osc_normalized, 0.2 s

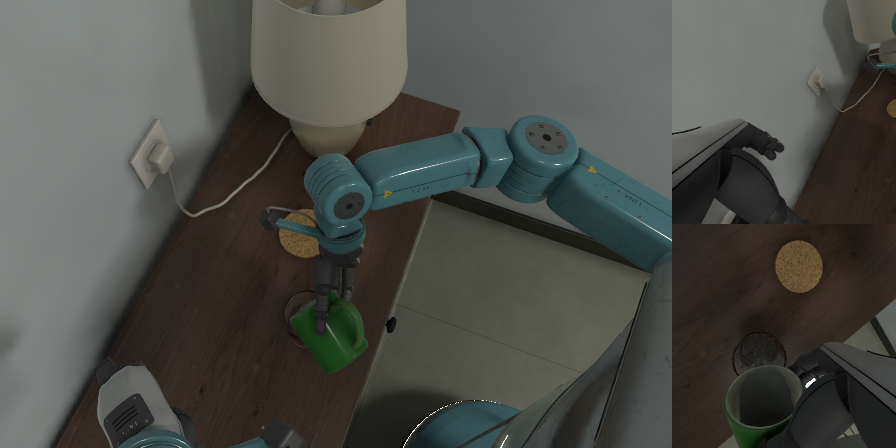R 458 118 153, -53 65 -55, 19 -54 -82, 69, tips 15 0 125, 21 85 125, 4 84 125. L 446 346 381, 0 0 -100, -100 0 0, 96, tips 15 12 123, 21 -106 124, 4 -106 125. Camera 298 276 957, 29 -30 -91, -69 -73 2

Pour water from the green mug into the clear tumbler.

[-0.019, 0.000, -0.008, -0.017, -0.157, 0.000, -0.13, 0.000, 0.000, 0.000, 0.000, 0.000, 0.000, 0.000, 0.000, 0.000, 0.000, 0.000, 0.000, 0.000, 0.000, 0.000, -1.00, 0.000, 0.000, 0.000, 0.000, 0.000, 0.000, 0.000, 0.000, 0.000]
